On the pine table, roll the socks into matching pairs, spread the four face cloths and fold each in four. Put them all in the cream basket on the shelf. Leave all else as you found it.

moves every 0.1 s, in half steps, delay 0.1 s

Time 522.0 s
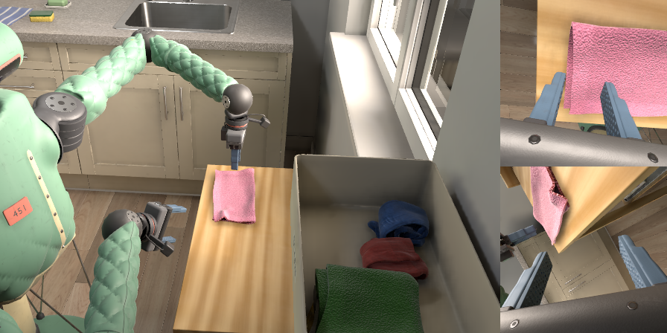C534 R455718503546552572470586458074e436676340 L492721578499600492492492401040e409664677

L500498500500492500500
hold
hold
hold
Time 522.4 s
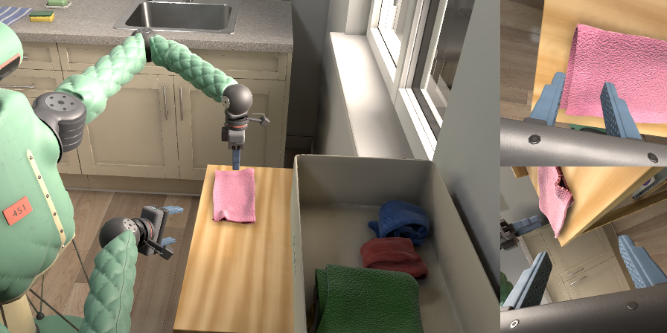C534 R454718503546547575476588459074e432685336 L492722578500600492498492400040e409664677

hold
L498510500
L498526501
L498534501
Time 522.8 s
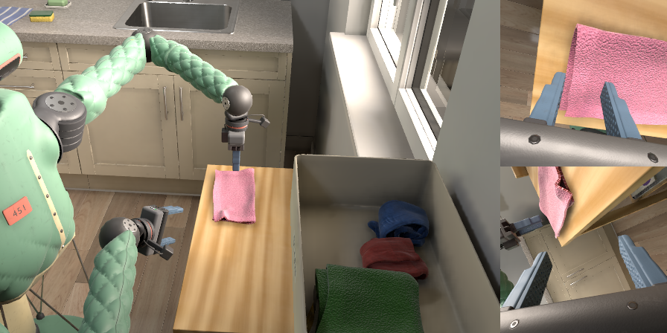C534 R454718503546547575476588459074e431685336 L492723578500600492498492400040e409664677

L498532500
L498522500
L498512500
L498506500
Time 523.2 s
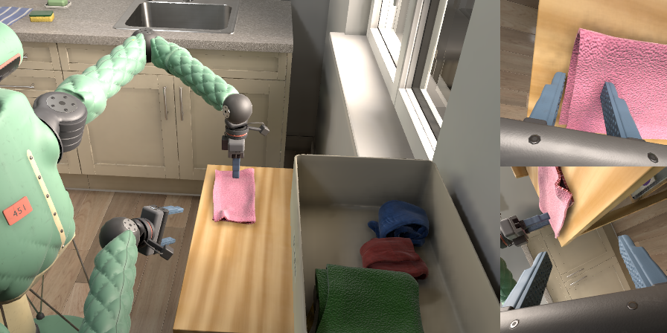C534 R454718503546547575476588459074e431685336 L492730578500600492498492400040e410664677

L499504498500500500490
L498502493500500500490
L497500487500500500490
L498500483502500500490
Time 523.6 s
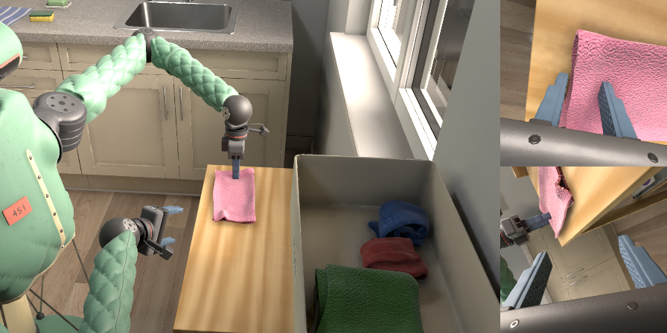C534 R454718503546547575476588459074e432685336 L492730577500600492498492400030e410664677

L498502483502500500490
L498502483500500500490
L497502485500500500490
L497502487
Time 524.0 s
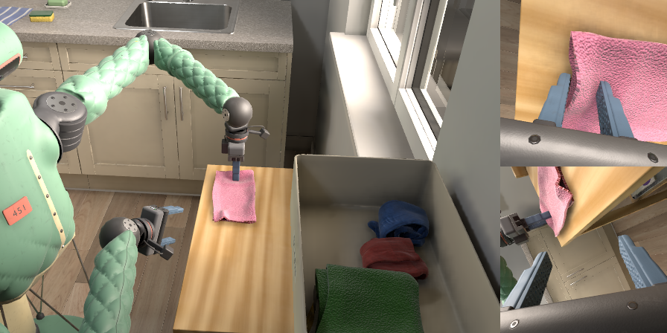C534 R454718503546547575476588459074e432685336 L492730574500600492498492400021e413665676

L496502491502500500490
L498502493500500500490
L499504498500500500494
L498502500500500500495
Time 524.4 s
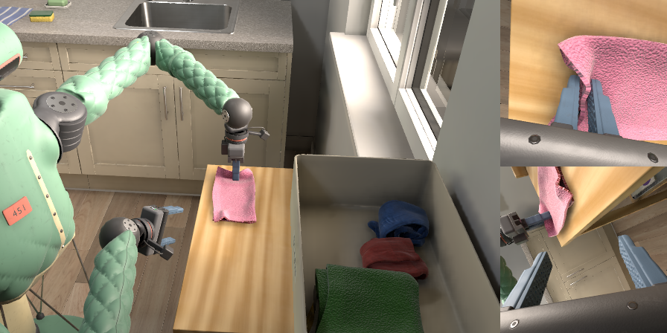C534 R454718503546547575476588459074e432685336 L492730573500600492498492400006e414666676

hold
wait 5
L498490493
L497476489
L498464483
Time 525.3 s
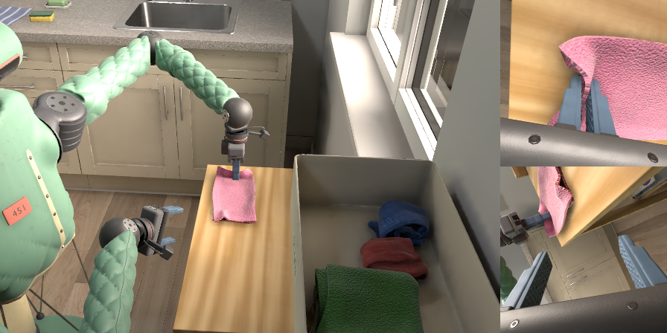C534 R454718503546547575476588459074e432685336 L492730573499600492498492400007e414666676

L498458481
L497454477
L498456475
L498470481
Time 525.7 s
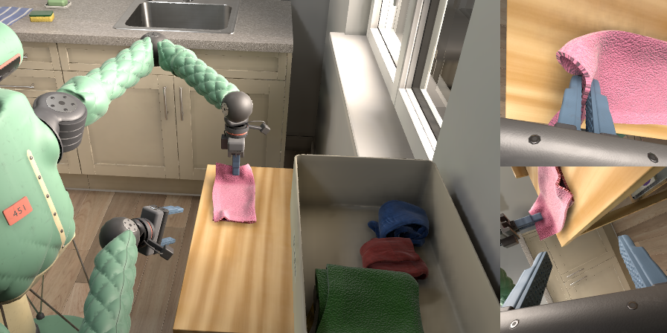C534 R454718503546547575476588459074e432685336 L492721568500600492498492400006e419667674

L498488491500502500500
hold
hold
L496480483
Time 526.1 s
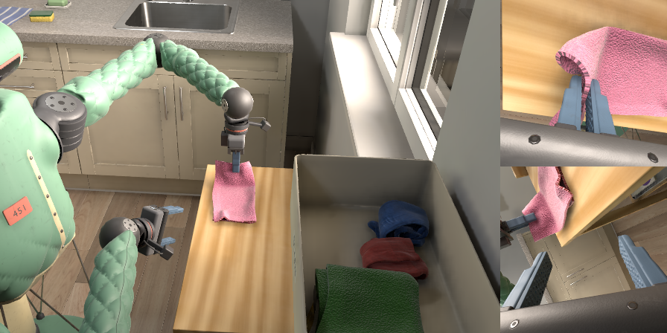C534 R454718503546547575476588459074e432685336 L492719566499600492497492400006e420667674

L496464464
L499460452
L498466448500502500500
L497472446
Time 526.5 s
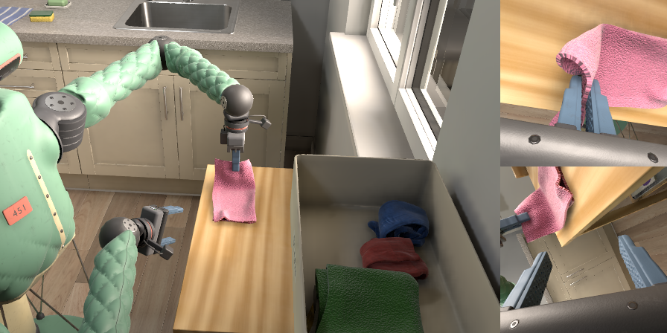C534 R454718503546547575476588459074e431685336 L492714561500600492497492400006e426669671

L497478444
L497488444
L497498444500502500500e562514464
L497508446
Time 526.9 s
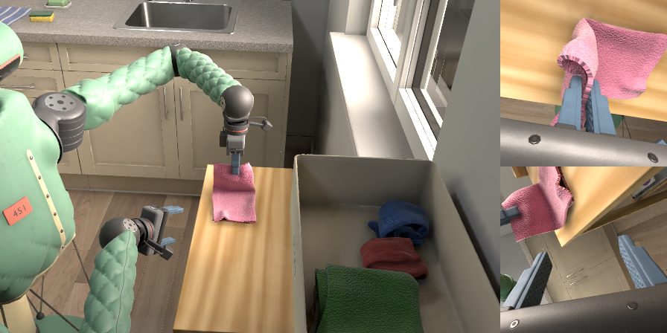C534 R454718503546547575476588459074e432685337 L492710549499600492497492400006e438672665

L497514446
L497520452
L498526458500502500500
L498532465
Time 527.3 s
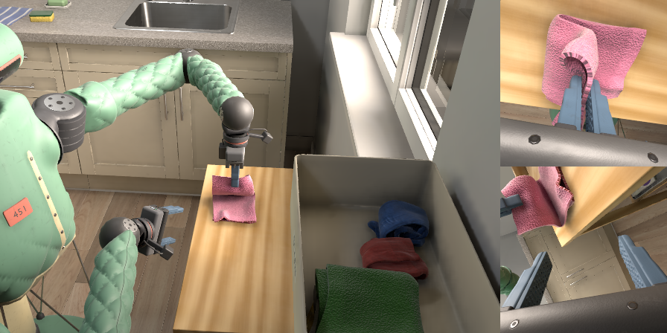C534 R454718503546547575476588459074e432685337 L492713538499600492496492400006e448675659

L498534467
L496532472
L497532479
L498530483499502498500
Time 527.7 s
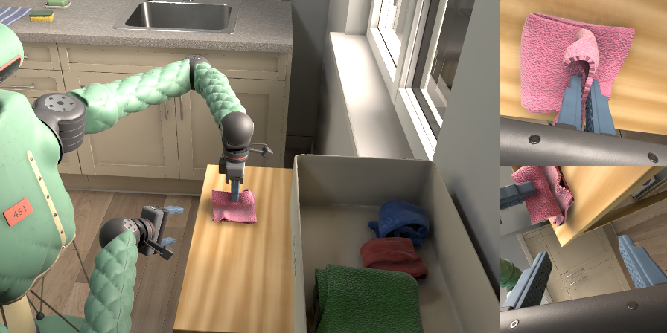C534 R454718503546547575476588459074e432685337 L492720532499600493495493400006e454679655

L499526487
L498514493
hold
hold
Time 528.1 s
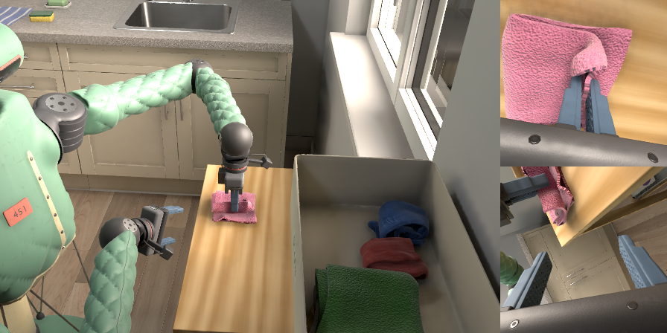C534 R454718503546547575476588459074e432685337 L492726529500600492494492400007e455681653

hold
L497498497500500500507
L498496493500500500519
L498492489
L497490485500500500521
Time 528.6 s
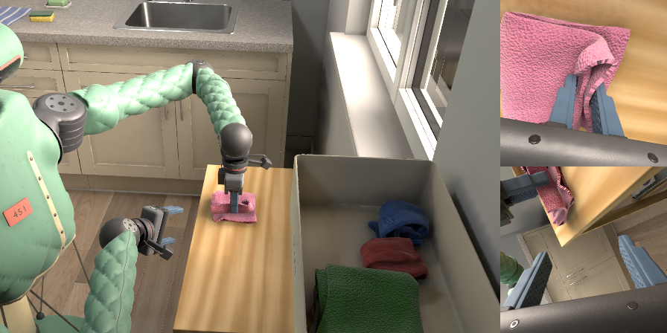C534 R454718503546547575476588459074e432685337 L492726528500600492494492400025e456681653

L496486485
L496482485500500500508
L497478487
L498474491502500500500
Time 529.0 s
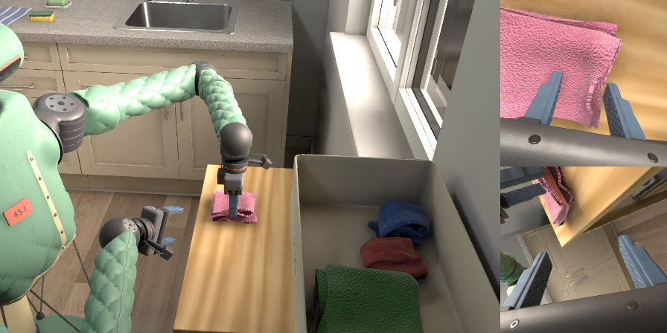C534 R454718503546547575476588459074e432685337 L491723525500600492494492400046e459681651

L500474510506500499500
L500476527508500500496
L498478534510500500500e492484508
L498480533511500498500
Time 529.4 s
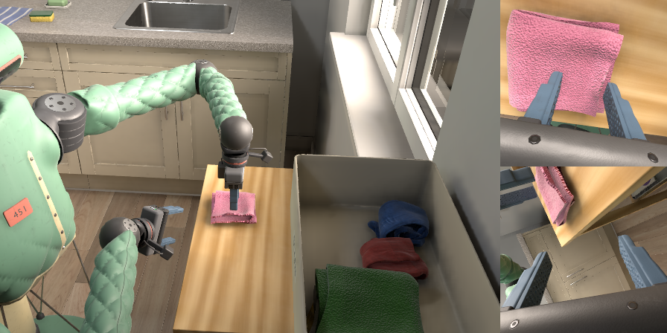C534 R454718503546547575476588459074e432685337 L492719528499600496494496400042e459680650

L499486520
hold
hold
hold
hold
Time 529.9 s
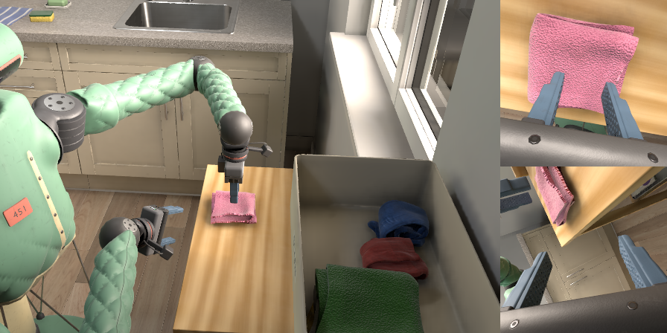C534 R454718503546547575476588459074e432685337 L492717532500600500494500400042e457678652

hold
L497512503
L499526506
L498534508
L499534506
